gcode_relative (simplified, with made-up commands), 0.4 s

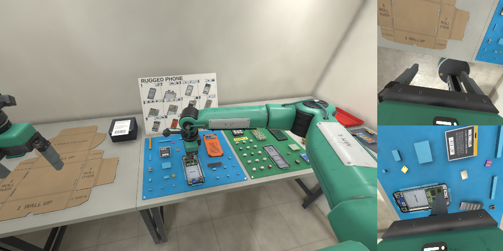R 565 -103 23, 0 1 -100, 100 0 0, 0. L 431 324 236, 0 0 -100, 0 -100 0, 110. Base. Camera 139 -15 550, 77 -15 -62, -19 -98 0

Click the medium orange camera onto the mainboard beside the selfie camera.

T1 G91 G1 X0.0 Y0.1 Z-4.4
T2 G91 G1 X-0.5 Y0.0 Z0.2
